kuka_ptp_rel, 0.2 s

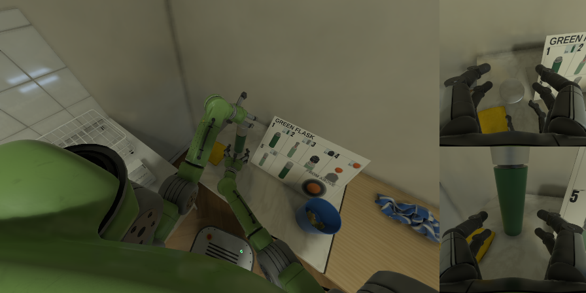R joints -49 -14 41 53 87 52 -15, 564 92 87, 97 6 -25, 6 -100 0, 84, tips 18 -50 147, 18 50 147, -18 50 146, -18 -50 146. L joints -3 -22 84 56 44 -86 93, 641 91 279, 68 -34 -65, -46 -89 -1, 76, tips 19 46 147, 18 -46 147, -18 -46 147, -18 46 147. Torso joints 724. Base. Camera 100 26 780, 54 20 -82, 35 -94 0

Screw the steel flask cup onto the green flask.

R: GRIP(84.3)
L: PTP_REL {A1 0.24, A2 5.59, A3 2.44, A4 -5.76, A5 3.75, A6 -9.28, A7 0.02}
L: GRIP(73.4)
L: SET_thumb({thumb_x 0.0, thumb_y 1.2, thumb_z 0.0})
L: SET_index({index_x 0.0, index_y -3.3, index_z 0.0})
L: SET_middle({middle_x 0.0, middle_y -2.5, middle_z 0.0})
L: SET_ring({ring_x 0.0, ring_y 3.0, ring_z 0.0})
